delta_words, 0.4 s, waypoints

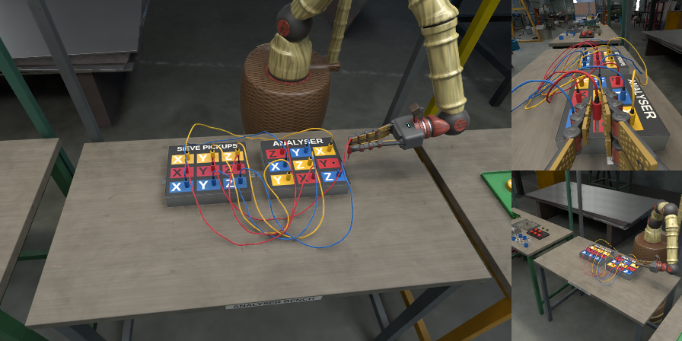R 320 673 707, -96 27 -10, -10 0 99, 13. Base. Camera 809, 2 75 66, 100 -3 0

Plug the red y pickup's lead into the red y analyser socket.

R left 33 down 14 away 8 tipleft 5 close 13 B500500500
